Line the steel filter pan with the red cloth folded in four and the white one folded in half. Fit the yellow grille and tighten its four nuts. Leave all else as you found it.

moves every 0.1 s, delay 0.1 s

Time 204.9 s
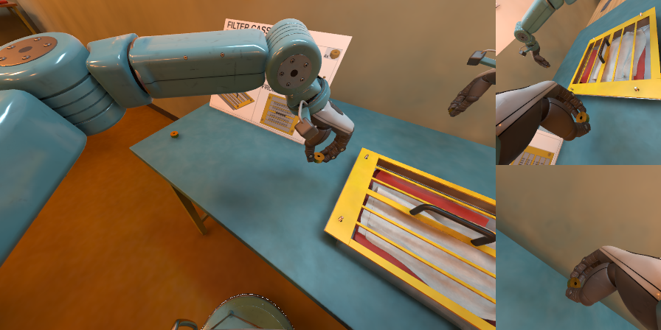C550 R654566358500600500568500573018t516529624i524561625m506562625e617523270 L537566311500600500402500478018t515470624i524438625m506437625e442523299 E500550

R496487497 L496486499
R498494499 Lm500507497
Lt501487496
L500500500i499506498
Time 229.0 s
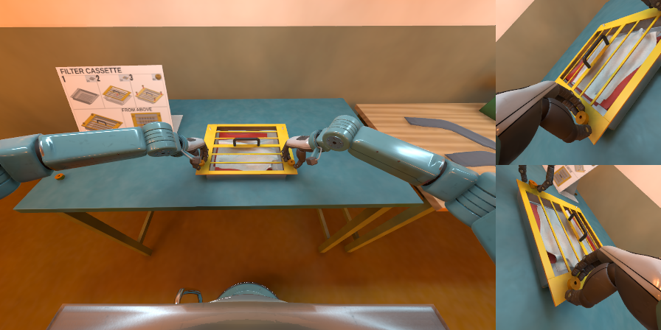C550 R539615349500600499439501579029t515524624i524568625m506569625e606565280 L455615348500600500485500401029t515475624i523431626m506431625e390550287 E500550

R500500500500454500500 L499501501500454500500e531509519
R499499500500452500500 L499501500500452500500
R499500499500451500500 L500500500500451500500
R499500499500451500500 L500500499499451500500
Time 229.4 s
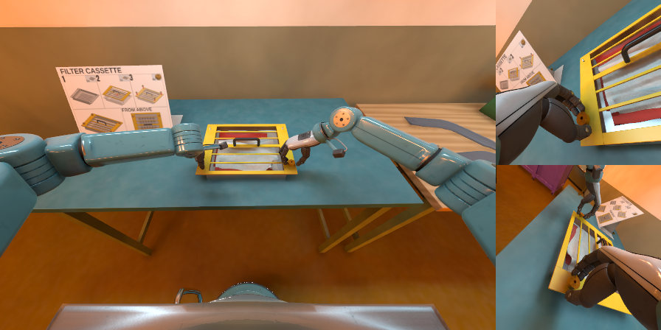C550 R539615349500600500403500524029t515524624i524568625m506569625e600563286 L455615349501600500551500414029t515475624i523431626m506431625e402554294 E500550

R499499499500466500500 L500501499499466501500e529506510
R499499499500485500500 L500501499500486501500
hold
hold
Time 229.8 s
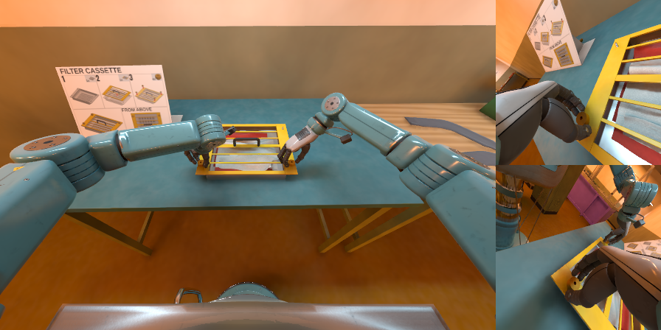C550 R539614348499600500403499475029t515525624i524568625m506569625e588562293 L455615348500600500585500448029t515475624i523431626m506431625e414558298 E500550

hold
hold
R501501501
hold
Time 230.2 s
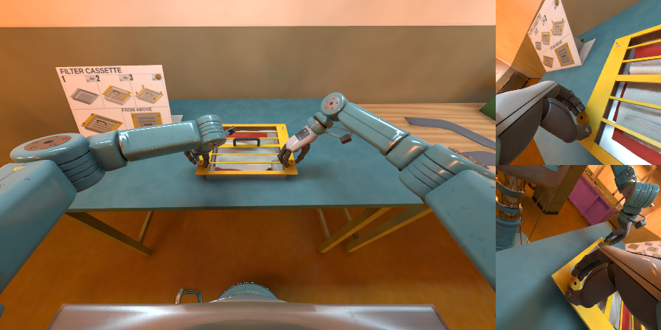C550 R539615348500600500403500475029t515525624i524568625m506569625e588562293 L455615348500600500585500447029t515475624i523431626m506431625e414558298 E500550

R500501501
hold
hold
Rt500501500i500498500m500498500 Lt500499500i500502500m500502500
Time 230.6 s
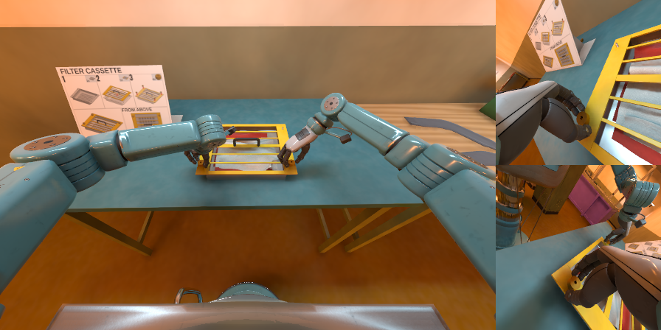C550 R539615349500600500403500475029t515525624i524568625m506569625e588562294 L455615348500600500585500447029t515475624i523431626m506431625e414558298 E500550

Rt500504500i500495500m500495500 Lt500496500i500506500m500505500
Rt500504500m500495500 Lm500505500
Rt500504500i500495500m500495500 Lt500496500i500506500m500505500
Rt500504500i499500500m500495500 Lt500501500i500506500m500505500
Rt500504500m500499500 Li500501500m500505500
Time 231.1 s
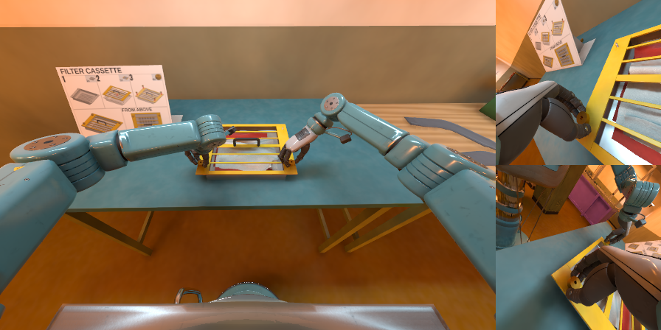C550 R539615349500600500403500475021t515528624i524564626m506564625e588562294 L455615348500600500585500447021t515473624i524437626m506436625e414558298 E500550

Rt500505499i499496499m500497499 Lm500506500
Rt501511497i499491498m500495497 Lt501493499i500505499m500502499
Rt501510497 L501500500t501487497i499509498m500505497
Rt501511496m499494497 Lt501485496i499509497m500506496
R501500500500502500500 L501500500500501500500
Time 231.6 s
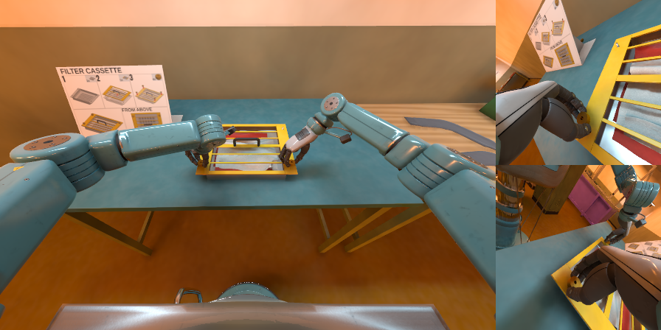C550 R539615349500600500403500475018t515530624i524563626m507562625e588562294 L454615348500600500585500447018t515473624i524439626m506440626e414557298 E500550

R501500500500517500500 L501500501500517500500t502487497
R501500501500537500500m500495498e536503479 L501500501500537500500t502485496i498509497m499507497
R501500501501547500500t502513496i499491497m500494498 L501499500500548500500t503483495i498510497
R501500501501549500500t502515496i498490497m500493498 L501500500500549500500t503481494i498511496m499508496e461487482
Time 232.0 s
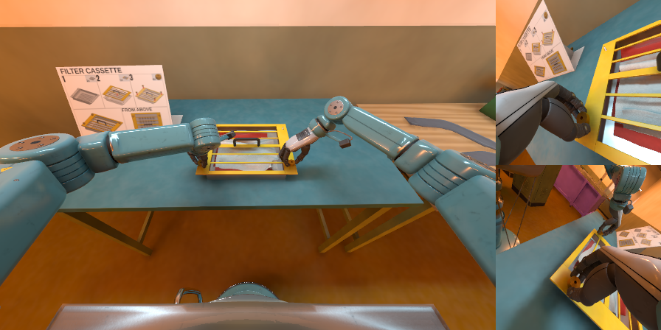C550 R539615349500600499400500501017t514530623i524563626m506562625e595563289 L455615349500600500569500427017t514472624i524439625m506440625e408556296 E500550

R500500500500547501500t502517495m500492497 L501500500500546500500t502485496i498510497m500507497
R500500500500545501500i498490497m500493497e516502486 L501500500500544499500t502488497i498509497m500505498
R501500501500544500500 L501500500499544499500
R501500501500546500500t503517495 L501500499499545500500
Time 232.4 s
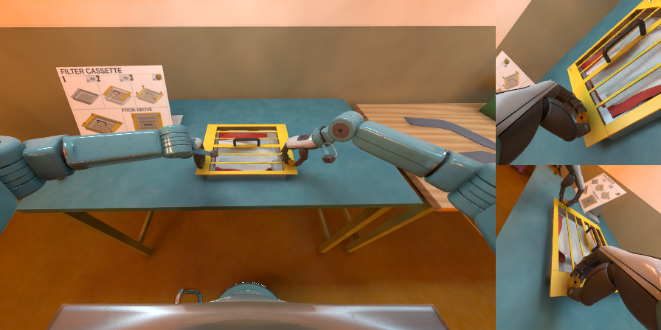C550 R539615349500600499423501564017t514531624i524563625m506561625e606562281 L455615349500600500507500400017t515471624i524439626m506440625e393552289 E500550

R501500501501546500500 L502500498500546500500t501486496i499511496m500506497e487482492
R501499501501541501500 L501500498500541499500t501484495i499512496m500507497
R500499501501536501500 L500500499499535499500t502482495i498513496m500508497
R500500501500534500500t503516495i498491497m500495498 L500500500499533500500
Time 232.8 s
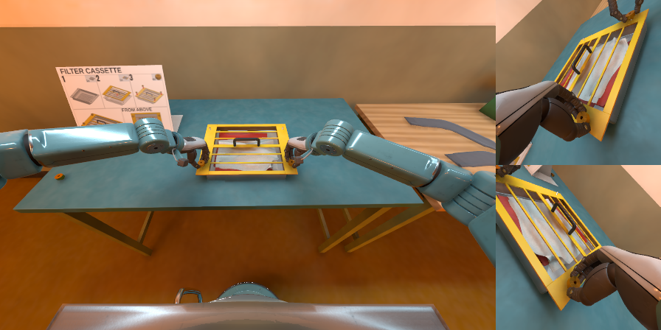C550 R539615349500600500477500597017t514530624i524562625m506561624e604566281 L455615348500600500445500416017t515471624i524439626m506440625e387546285 E500550

R500500501500534500500t503517495 L500500500500533500500
R500500501500534500500t503518494i498491497m500494498 L501500500500534500500e508516504
R500500501500535499500 L500500499500535500500
R501500502499540499500 L500500499499541500500
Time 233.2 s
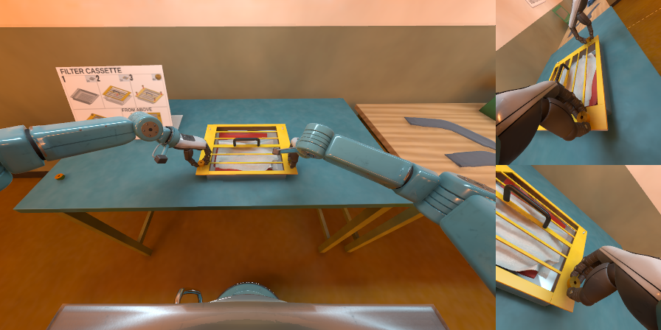C550 R539615349499600500526500596017t514530624i524562625m506561625e595571285 L455615349500600500412500452016t516471624i524438626m506440625e389548286 E500550

R501500502499546500500 L500500499500546500500
R500500501500534500500e469503512 L500500499500534500500
R500499501500515499500 L500500499500515500500
Lt501485496m500507497
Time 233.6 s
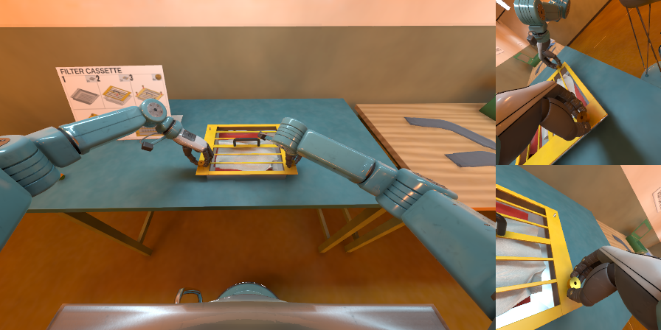C550 R540615349499600500574501567017t513529624i524561625m506560625e581575290 L455615349501600500400501506016t515471624i524438626m506440625e399554292 E500550

Lt501483494m499508496
Rt504517495i499493498m500496498 Lt501485495i498511496m500507497
R501500501500498500500t502507498i500497499m500498499 L499500499500498501500t501494499i499505499m500503499
R501500501500496500500t500499500i500501500m500501500 L499500499500497501500t501500500i500499500m500499500
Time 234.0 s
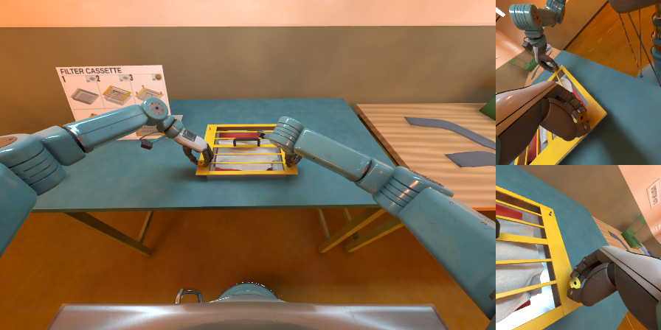C550 R539615349500600500576500565017t513529624i524561625m506560625e580574291 L455615348501600500400501509016t514471624i524439626m506440625e400554292 E500550

R500500501500495500500t500499500m500501500 L499500500500496501500t501501500i500498500m500499500
R500500501500494500500t500499500i500502500m500502500 L499500500500494501500t501501500i500498500m500498500
R500500501500480500500t500499500i500503500m500503500 L499500500500479501500t501502500i500498500m500498500
R500500500499462500500t500497500i500504500m500504500 L499501500500462501500t501504500i500495500m500495500
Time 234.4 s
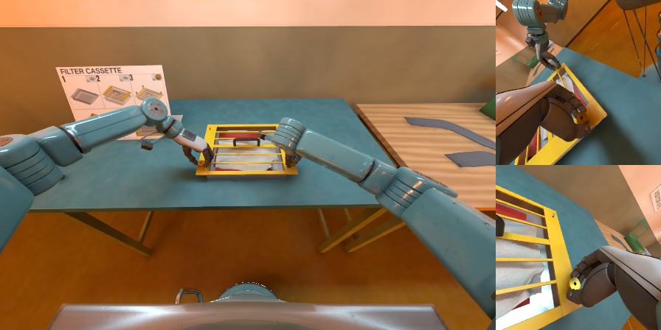C550 R540615349500600501572500570021t513526624i524563625m506562625e582574290 L455615348500600500400500503021t515473624i524436626m506438626e399553292 E500550

R500500499499457500500 L500500500501457500500t500504500i500494499m500493499
R500500499500460500500t500498499e533489487 L500499500501461500500t500501500m500494499
R499501500500463500500t501500500i500502500m500503500 L500500500500464499500i500498500m500498500
R500500500500465501500t501501500 L500500500500465499500i500501500
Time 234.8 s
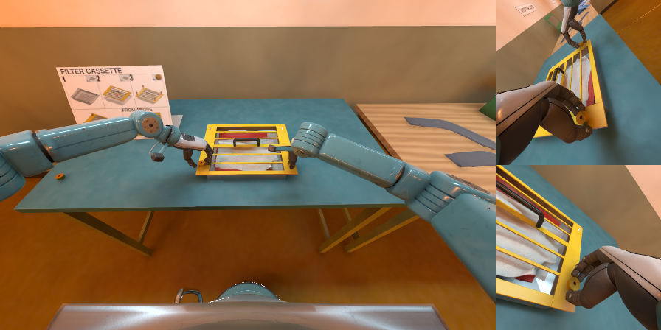C550 R539615349500600500524500597028t513524624i524566625m506566625e595571285 L455615349499600500414499450031t515477624i524431625m506431625e389549286 E500550

R500500500500465501500i500502500 L501500500500464499500i500501500
R500499500500463501500t501501500m500501500 L501500500500463500500
R500500500500458500500 L500500501500458500500
R500501500500455500500e510481500 L499499502501454500500
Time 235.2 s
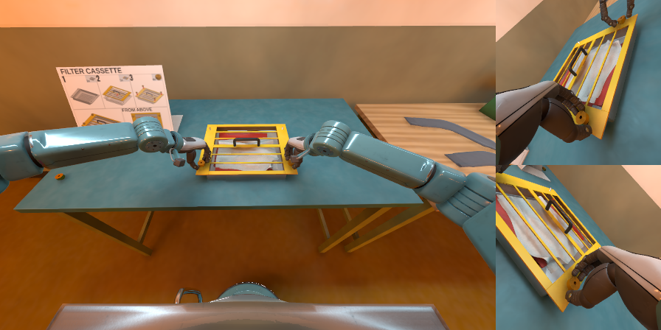C550 R539615349500600500471500596029t514524624i524569625m506568625e604567281 L455615348500600499450499413029t515476624i524431626m506431625e387548284 E500550

R500500501500455500500 L500499502501454500500
R501499501500457500500 L500499501501456500500
R500500500500456501500 L500501500500456500500
R499499500500454501500 L499500500500454500500
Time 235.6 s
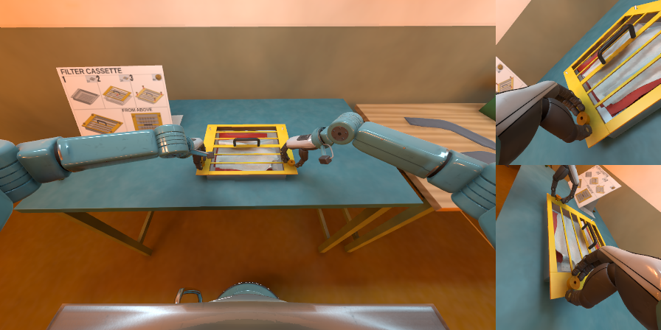C550 R539615349501600500419501559029t515525624i524569625m506568625e606561282 L455615349500600500514500401029t515476624i524431626m506431625e394554289 E500550

R499500499500451500500 L500501500500451500500e539510519
R499500499500450500500 L500501500500450501500
R499499499500460500500 L500500499499461501500
R499499500500480500500 L500500499499481500500t500499500
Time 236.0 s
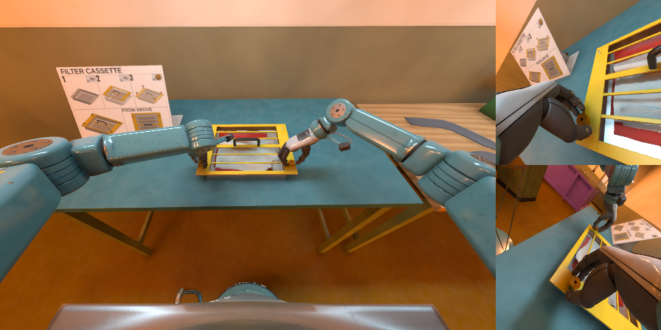C550 R539615349500600500400500493029t515525624i524569625m506568625e593562291 L454615349500600501575500434030t515476624i524431626m506431625e410558296 E500550

L500500499500495500500
hold
hold
Rt501504500i500496500m500496500 Lt500495500i500506500m500505500
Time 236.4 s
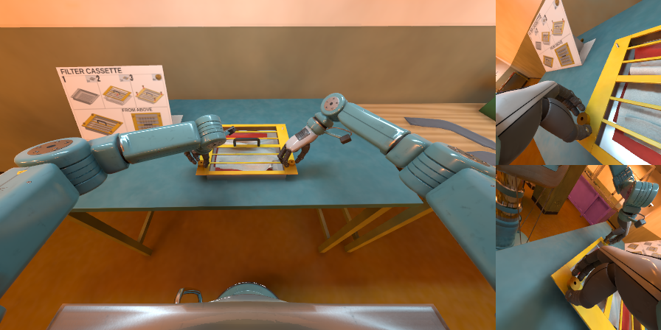C550 R539615349500600500403499475029t515525624i524569625m506568625e588561294 L454615349500600500585500447029t515475624i524431626m506431625e414560297 E500550

hold
Ri500496500m500496500 Lt499500500i500506500m500506500
Rt500503500i500495500m500496500 Lt500501500i500506500m500506500
Rm500496500 Li500506500m500506500
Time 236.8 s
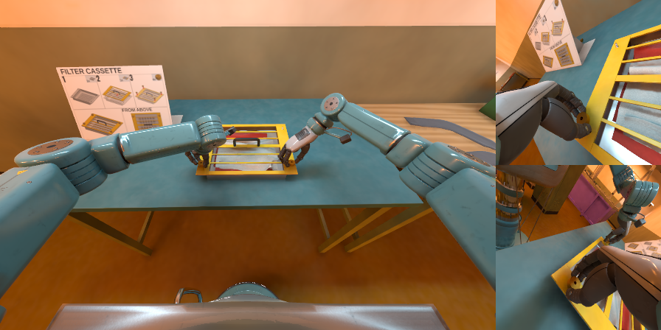C550 R539615349500600500403500476022t515528624i524565625m506565625e588561294 L455615348500600500585500447022t515473625i524437626m506436626e414560297 E500550

Rt500499500i499500500m500501500 Li500506500m500503500
Rt501507499i499498499m500498499 Lt500491498i499503498m500502498
Rt501515496i499494498m500494497 Lt501483496i498505498m500505497
Rt502519494i499491497m499492496 Lt502478493i498508496m499508495
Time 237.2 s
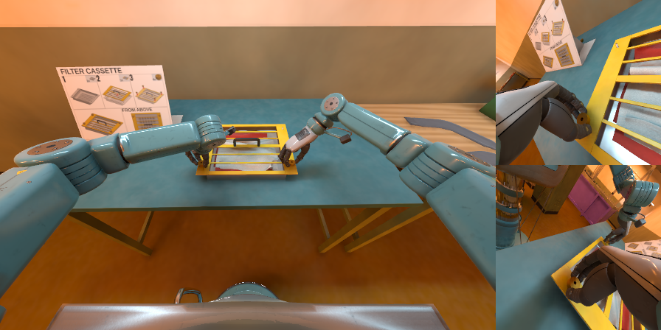C550 R539615349500600500403500476020t515529624i524564625m507564625e588561294 L454615349500600500585500447019t515474624i524440626m506439625e414560297 E500550

Rt501517494 Lt502480494m499509496
R500500500500511500500t501517495i498490497m499491497 L500500500500511500500t501480494i498511496m499510496
R500500500500531500500 L500500501500531500500
R500500500501545500500e540501476 L500500501500545500500e463487487
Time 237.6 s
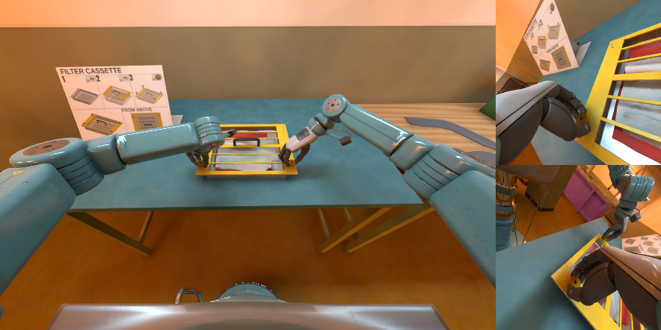C550 R539615349500600499401500488017t515531624i524563625m506562624e590561293 L455615348500600500578500437016t515472624i524440625m506440625e413559297 E500550

R500500501501549500500 L500500500500548500500
R500500501500547501500 L500500500500547500500
R500500501500545501500 L500500500500546500500
R500501501500544501500 L500500500500544500500e472488483
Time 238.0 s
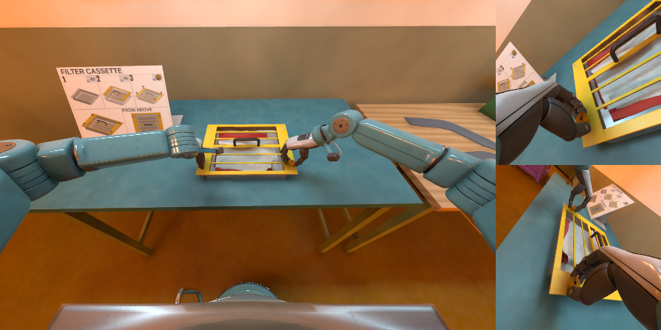C550 R539615349501600500416500554017t515530624i524563625m505561624e604561283 L455615349500600500519500402016t515472624i524440625m505440625e398555291 E500550

R500501501500544500500e502508495 L499500500499544500500
R501500501500545500500 L499500499499545500500
R501500501500543501500 L499500499499542499500e490484494
R501500501500539501500 L499500500500537499500
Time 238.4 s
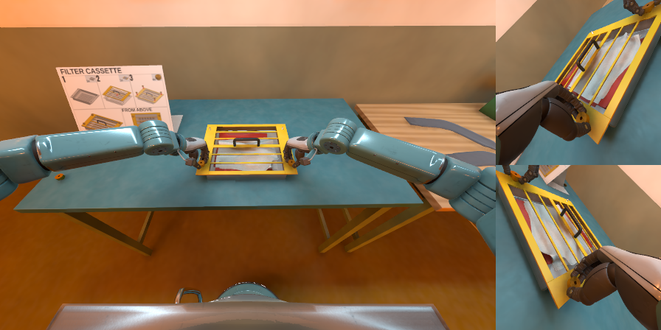C550 R539615349500600500465500594017t515530624i524562625m505561624e606563281 L455615348499600500456500410016t516471624i524440626m505439625e388550285 E500550

R501500502500535500500 L499500500500534500500
R501500501500534499500 L499500500500533500500
R501500501500535499500 L499500501499534500500
R501500501500535500500 L499500500499535500500e511519506
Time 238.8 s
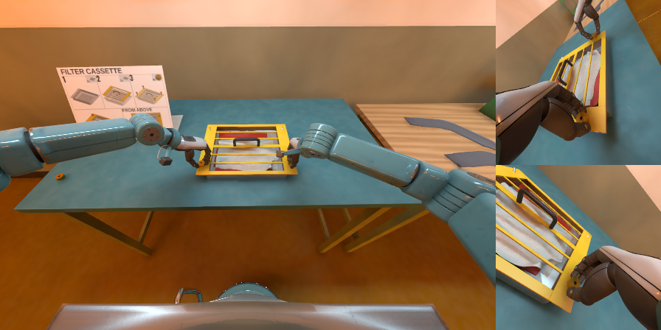C550 R539615349500600500516500599017t515530624i524562625m505561624e599568284 L455615349499600500418500443016t516471624i524439626m505439625e388547285 E500550

R501500501500538500500t502519494m501494498e470507515 L499500500500539500500t499482494
R501500501500545500500 L499500500499545500500
R501500501500539499500 L499500500499539499500
R501500501500520499500 L499500500499520499500
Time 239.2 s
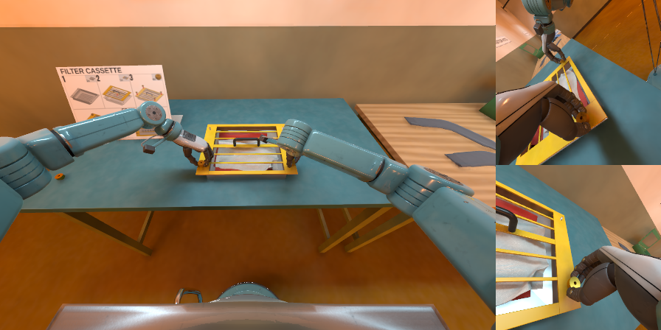C550 R539615349499600500569500573017t514530624i524562625m506561625e586572290 L455615348500600500400500499016t515471624i524439626m505439625e396553290 E500550

L499500500500506500500
hold
R501500501499500500500
hold
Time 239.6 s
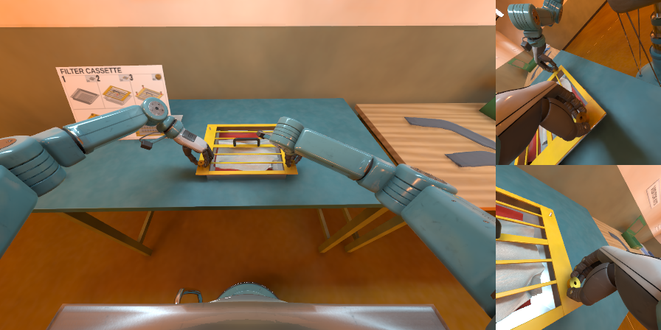C550 R539615349500600501576500565017t514530624i524562625m507562625e581573291 L455615348501600501400500510016t515471624i524439626m505439625e400554292 E500550

hold
R501500501500498500500t502510498i499496499m500496499 L499500501499497500500t500491498i499506498m500505498
R501500501500496500500t500501500i500499500m500499500 L499500501499495500500t500499500i500500501m500501500
R501501501500495500500t500499500i500501500m500501500 L499500500500495501500t500501500i500499500m500499500
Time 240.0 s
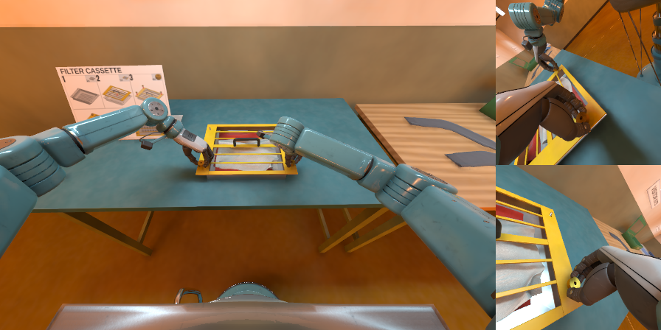C550 R539615349500600501575500566018t514529624i524562625m507562625e581573291 L455615348501600500400501507017t515471624i524439626m505439626e399554292 E500550

R501501501499491500500t500499500i500502500m500502500 L499500500500492501500t500501500i500499500m500499500
R500501501499476500500t500499500i500503500m500503500 L499501501500476500500t500502499i500498499m500498499
R500501501500460500500t500499499i500503500m500503500e535489488 L499501501500460500500t500503500i499498500
R500501499500457500500t499498499i500503500m500504500 L500500500500457500500t500504500i499493499m500494499
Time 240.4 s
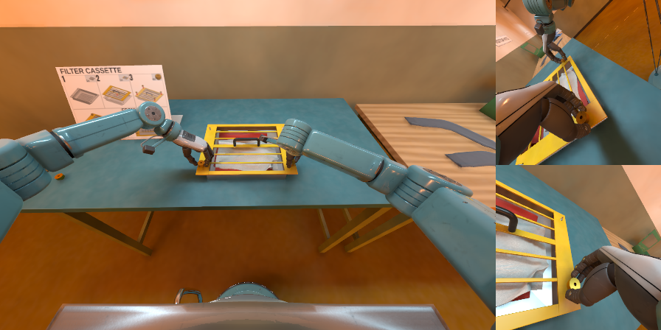C550 R539615349500600500556500583024t515526625i524565625m507564625e586572290 L455615348499600500402499482022t515473624i524436626m505436625e395554289 E500550

R501500499500460500500t499498499 L500499500500461500500t501502500m501495500
R500500500500462500500 L501500500500463499500
R499500500500463501500t501500500i500501500m500502500 L501500500500463499500i500499500e493498495
R499500500500463501500i500501500 L501500500500463499500i500501500
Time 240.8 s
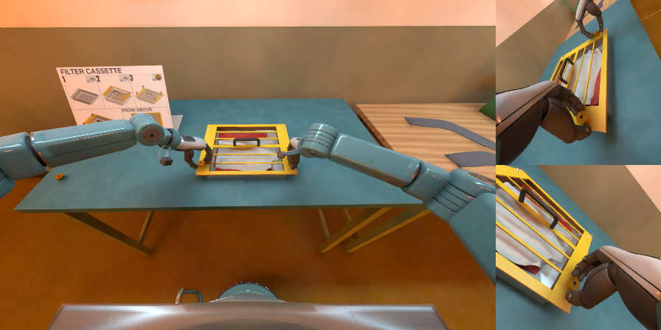C550 R539615349501600500500500600029t514524624i524567625m507567625e599568284 L455616348499600500427499431030t515476624i523430625m506431625e387549284 E500550

R500500500500461500500i500501500e517485493 L500500501500460500500
R500500500500457500500i500501500 L499499501500457500500
R500500500500456501500e507482501 L499499501501455500500
R500500500500457501500 L500500501501456500500
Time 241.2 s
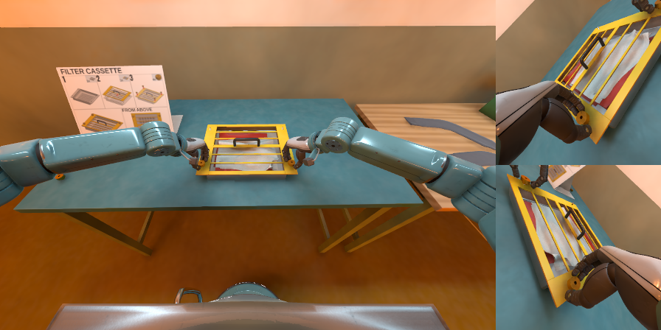C550 R539616349501600500444500583029t515524624i524568625m507569625e606562281 L455615348500600499479499402029t515475624i523431625m506431625e388552285 E500550

R501499501500457500500 L500500501501457500500
R500500500500456500500 L500500501500456500500
R499499500500455500500 L500500500500454500500e535510519
R499500499500452500500 L500500500500453500500
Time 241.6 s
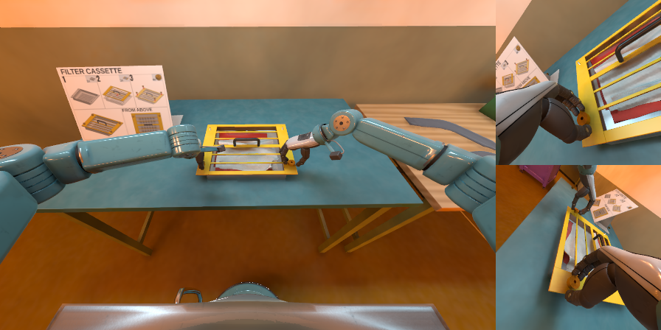C550 R540616349500600500406500533030t515524624i524568625m507569625e604560284 L455615349500600500542500409029t515475624i523431625m506431625e399558291 E500550

R499500499500451500500 L500501500500452500500
R499500499500464501500 L500501499499465500500
R499499500500484500500 L500500499499484501500
R500499499500496499500
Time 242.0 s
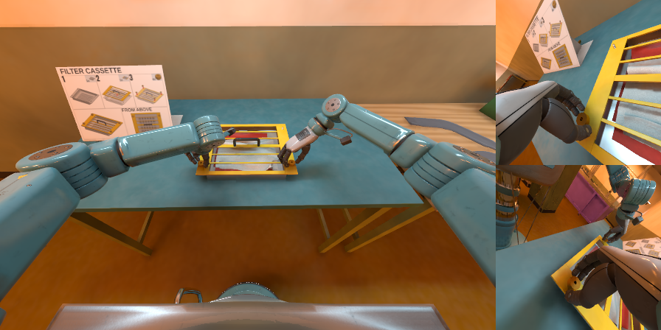C550 R539615349499600500403499476030t515524624i524568625m507569625e590560293 L455615348500600500584500446029t515476624i523431625m506431625e413562296 E500550

R500500499
Ri500499500m500499500 Lm500501500
Rt500504500i500496500m500495500 Lt500497500i500504500m500505500
hold
Ri500495500m500495500 Lt500497500i500504500m500505500
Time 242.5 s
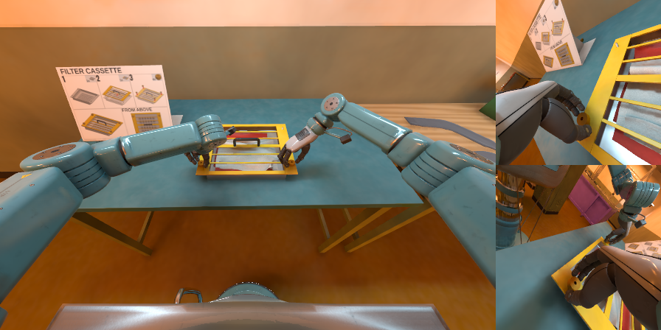C550 R539615349500600500403500475027t515525624i524567625m507567625e589560294 L454615348500600500585500447028t515475624i523432625m506432625e414562297 E500550

Rt500503500i500495500m500495500 Lt500502500i500504500m500505500
Rt500498500i500495500m500498500 Li500504500m500505500
Rt500501500i500499500 Li500504500m500505500
Rt501509498i499497499m499496498 Li500504500m500501500
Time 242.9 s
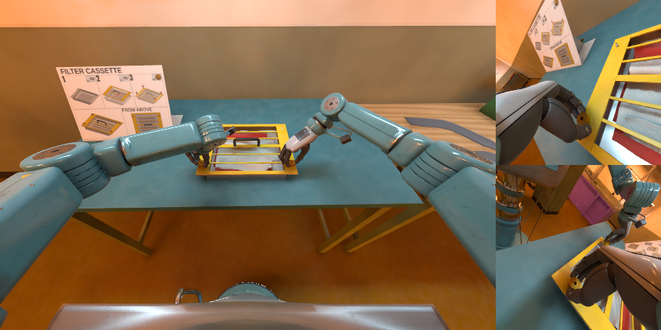C550 R539615349500600500403500475021t515527624i524562626m507563626e589560294 L455615348500600500585500447022t515475624i523437625m506439625e414562297 E500550

Rt501515496i499495498m499494497 Lt500499500i500501500m500501499
Lt501491499i500503499m500504498
Rt501513497i499493498m500493498 Lt501484496i499507497m500508496
Lt501482495i499509497m499509496
R500500501500501500500
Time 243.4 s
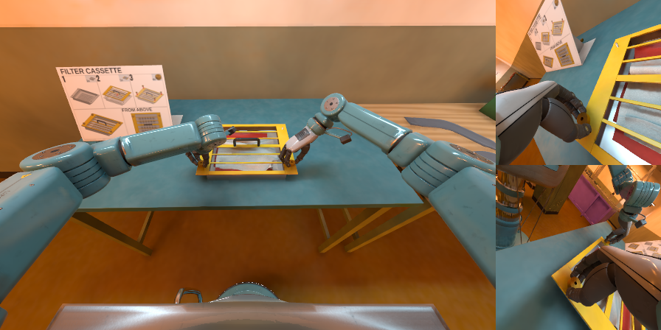C550 R539615349500600500403500475018t516529624i524562625m506562625e589560294 L454615348500600500585500447017t516473624i524439625m507441625e414562297 E500550

R500501501500515500500m500493497 L500500501500515500500t501483495i498510497m499510496e487494497
R501501501500536500500t500513496 L500500501500536500500
R501501501500547500500t500515496i499493498m499492497e540499476 L500500500500546500500i498509497
R501501501500547500500t500517495i498492497m499491496 L500500500500547500500
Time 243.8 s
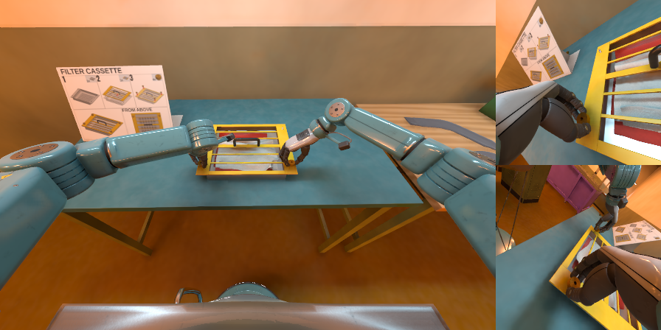C550 R539615349500600500400500508018t516529624i524561625m507562625e595561290 L455615349500600500563500422016t516472624i524440625m505442625e408560295 E500550

R501500501501545500500t501518494i498491497m499490496 L500500500500545499500e465488483
R501500501501544501500e518498486 L500500500500543499500
R501501501500543501500 L500500500500542500500
R501501501500543500500 L500500499499543500500
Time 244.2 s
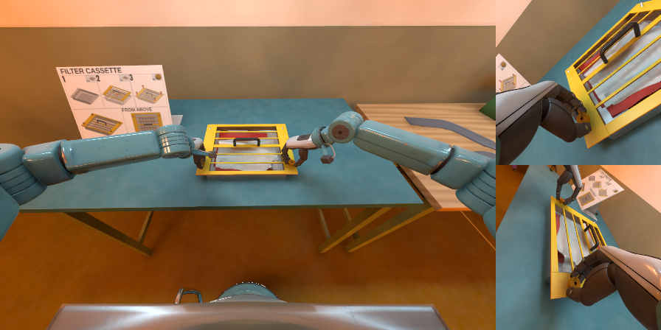C550 R539615349500600500426500567017t515529624i524561625m506562625e607559282 L455615349500600500502500400016t516472624i524439625m505442625e394555288 E500550

R501500501500544500500 L500501499499544500500e484486490
R501500501501543500500 L500501499499542500500
R501500501501539500500 L500501499499538499500e496486499
R502500501500536500500 L499501499499535499500
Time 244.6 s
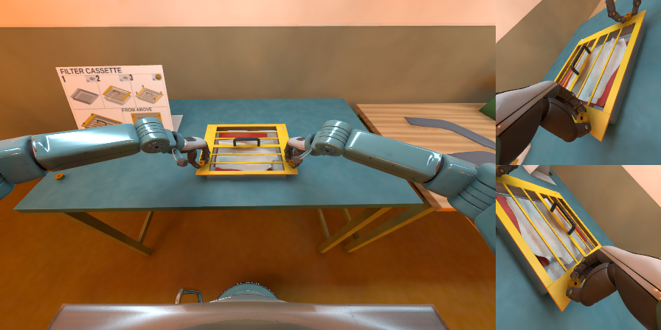C550 R539615349500600500479500598017t515529624i524561625m506562625e605562282 L455615349499600500443500418016t516471623i524439625m505441625e387550284 E500550

R502500501500535500500 L499501499500534500500t499484496
R502500501500536500500 L499501500500535501500
R502500501500536500500 L499500500499536500500e513520507
R501501501500540500500 L499501499499540500500
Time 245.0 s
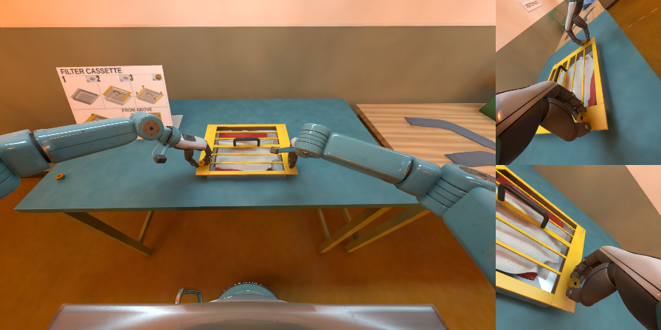C550 R539615349499600500531500595017t516529624i524561625m506561625e597567286 L455615349499600501410500456016t517471624i524439625m505441625e389549286 E500550

R501500500500546499500 L498501499499546500500
R501500500499536499500 L499500499499536500500
R501500500499517499500t500516495i499495498m500494497 L499500499499517499500t498485495i498511496
Rt500515496m500494498
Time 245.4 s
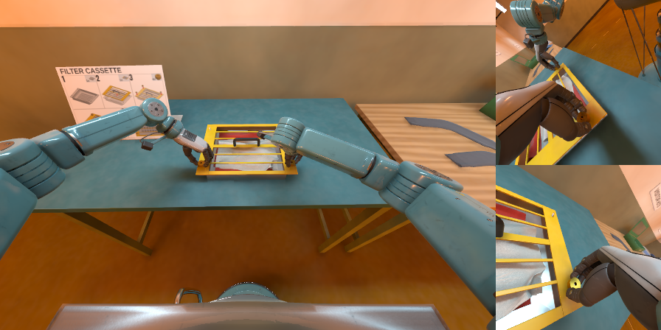C550 R539615349500600500575500566017t515528624i523560625m506561625e582571291 L455615348500600501400500508016t517471624i524439625m505441625e399555291 E500550

Rt500517495i499494498m500493497
R501500500500499500500 Lt498486496i498509497m500509496
R501500500500498500500t500508498i500497499m500497498e505496500 L499500500499498501500t499494499i499504499m500504499
R501500500500496500500t500499500i500501500m499500500 L499500500499496501500t501500500i500499500m500499500
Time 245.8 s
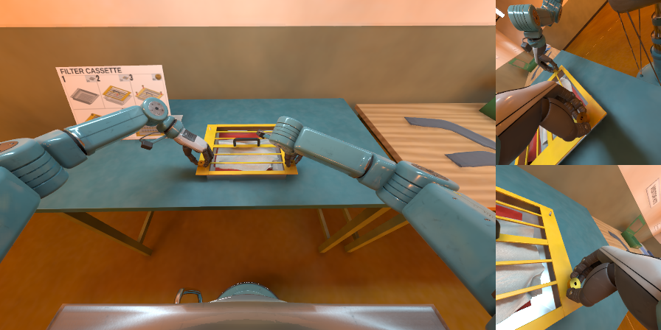C550 R539615349500600500576500565018t514528624i524560625m506561625e581571292 L455615348501600500400501509016t515471624i524439625m505441625e400556292 E500550

R501500500500494500500t500499500m500501500 L498501500500495501500t500501500i500499500
R501500500500493500500t500499500i500502500m500502500 L498501500500495500500t500501500i500499500m500499500
R500501500500481500500t500499500i500502500m500503500 L499501500499482500500t500502500i500499500m500499500
R500501500499464500500t499497500i500504500m500504500 L499501500499463500500t500504500i500497500m500497500
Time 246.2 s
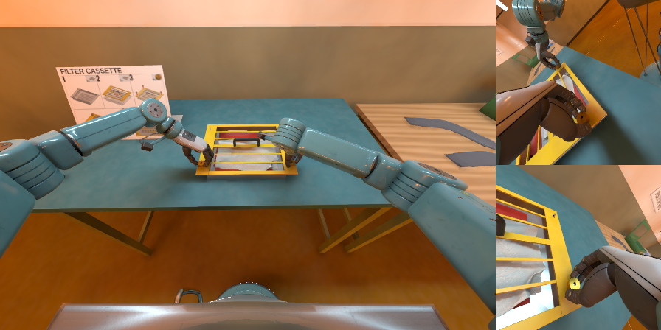C550 R539615349500600500570500572022t515525624i524562625m506563625e583570292 L455615349500600501400500501020t516473624i524436626m505438626e398556291 E500550

R500500500499457500500 L500500500500456500500i500495499m500492499
R500499499500459500500e534488486 L500499499500459500500t500501500m501492499
R499500500500462501500t500501500i500503500m500503500 L500500500500463499500m501495499
R499500500500462501500 L500500500500464499500i500499500m501499500
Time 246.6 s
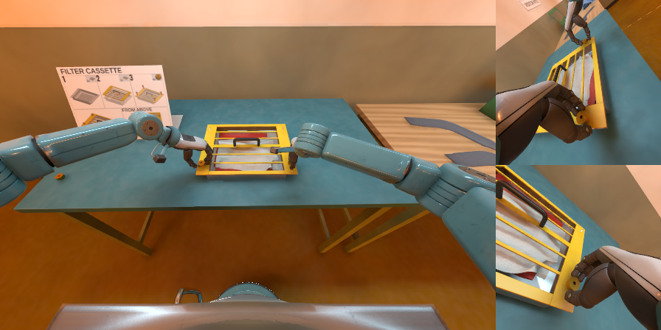C550 R540615349501600500519500598028t515523624i524566625m506566625e596567287 L455615349499600500417499444030t516476624i524431625m506431625e389553285 E500550

R499500499500462501500 L501500500500463500500
R500500499500462501500i500501500 L500500500500461500500t499500500
R500500500500460501500e513485495 L500500501500459499500
R500500500500458500500 L500499502501457499500
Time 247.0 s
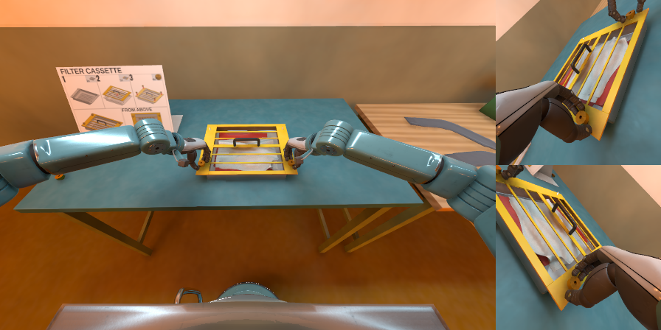C550 R539616349500600499463501593029t515524624i524568625m506569625e605563282 L455615348499600500458499409029t515475624i524431625m507431625e387552283 E500550

R500500501500458500500e502485504 L500499501501457500500
R500500501500459500500 L500500501500458500500
R500499500500458501500 L499500501500458500500
R499500499500456501500 L499501500500456500500
